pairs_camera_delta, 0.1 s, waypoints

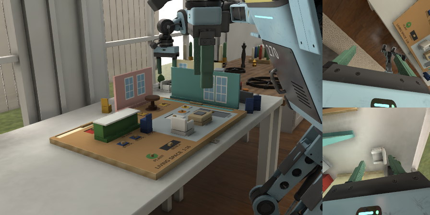R 27 -167 1525, 3 95 30, -87 -12 47, 66. L 78 -62 610, 3 96 29, 0 -29 96, 110. Base. Camera 393, -3 -95 -30

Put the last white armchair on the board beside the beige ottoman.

R: position x=+2 y=+13 z=+19 rotation rx=+0.1 ry=+1.9 rz=+0.6 | L: position x=+0 y=+0 z=-1 rotation rx=+0.4 ry=+0.0 rz=+0.0 | base forward=-1 left=+0 turn_left=+0.0
